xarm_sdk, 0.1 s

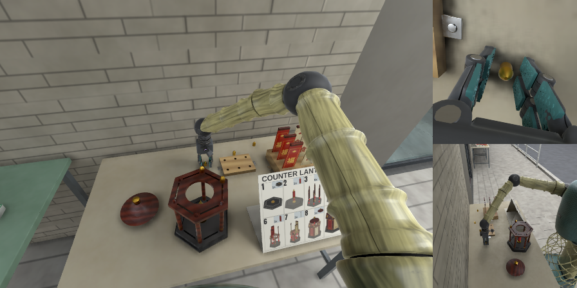R 853 17 22, 0 0 -100, -6 100 0, 38. Base. Head -3 40. Camera 135 -5 759, 76 -4 -65, -5 -100 0
arm.set_servo_cartesian([852.7, 16.6, 21.5, 179.8, 0.0, -176.7])
arm.set_gripper_position(286)
base.move(0.0, 0.0, 0.0)
head.move(-3.0, 40.3)

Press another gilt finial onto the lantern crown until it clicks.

arm.set_servo_cartesian([852.2, 17.0, 21.2, 179.8, 0.1, -176.7])
base.move(0.2, 0.0, 0.0)
